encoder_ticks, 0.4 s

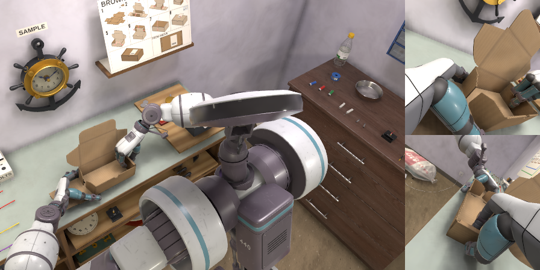R joints 72 39 -78 96 97 -46 -52, 613 10 29, 1 17 -98, -3 98 17, 1, tips 22 38 151, 27 62 151, 9 56 74. L joints 36 60 -51 101 132 -15 -11, 604 185 29, -2 -88 -47, -100 3 0, 119, tips 22 17 150, 30 -133 152, 5 -133 152. Torso joints 517. Base. Camera -292 508 1367, 47 -49 -74, -63 -77 11
2873,2491,1156,3139,3152,1525,1453,1,22,38,151,27,62,151,9,56,74,2457,2725,1469,3197,3546,1882,1925,119,22,17,150,30,-133,152,5,-133,152,517,0,0,2048

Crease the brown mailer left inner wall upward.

2860,2481,1157,3116,3169,1524,1429,0,24,56,146,28,51,146,9,56,78,2467,2726,1466,3195,3544,1880,1931,119,22,17,149,30,-133,151,5,-133,152,515,0,0,2048
